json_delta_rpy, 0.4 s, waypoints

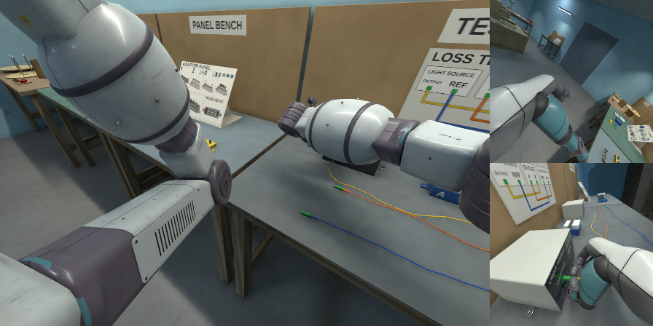R 949 45 48, 62 -11 -77, -19 -98 -1, 0, tips 22 47 132, 27 69 136, 9 56 79. L 395 573 447, 58 70 -41, 77 -63 0, 119, tips 21 14 152, 30 -130 154, 6 -130 154. Base. Camera 253 43 445, 71 40 -58, 49 -87 0

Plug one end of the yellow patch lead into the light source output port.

{"right": {"position": {"x": -2.0, "y": 0.2, "z": -1.6}, "rotation": {"roll": 0.0, "pitch": 0.0, "yaw": 0.1}, "thumb": {"thumb_x": 0.7, "thumb_y": -0.5, "thumb_z": 0.1}, "index": {"index_x": 0.0, "index_y": -0.1, "index_z": 0.0}, "middle": {"middle_x": 0.0, "middle_y": 0.0, "middle_z": 0.6}}, "left": {"position": {"x": 1.2, "y": 0.0, "z": -0.4}}, "base": {"forward": -0.1, "left": -0.2, "turn_left": 0.0}}
